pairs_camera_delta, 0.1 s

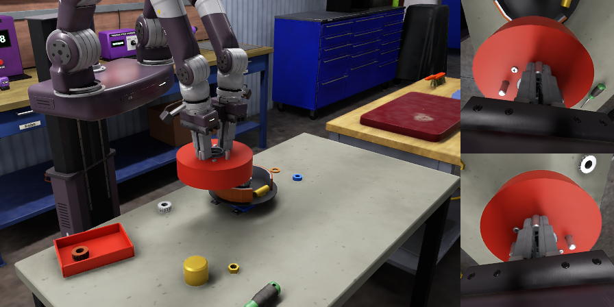R -69 -2 1128, 9 87 48, -72 -28 63, 11. L -14 -25 1180, -9 94 32, 72 28 -63, 11. Base. Camera 668, -1 -92 -40

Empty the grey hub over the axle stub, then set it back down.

R: position x=-12 y=+21 z=-20 rotation rx=+0.8 ry=+0.5 rz=-1.1 grip=-11 | L: position x=-23 y=+26 z=-31 rotation rx=-1.7 ry=-0.2 rz=+0.3 grip=-11 | base forward=+0 left=+0 turn_left=+0.0
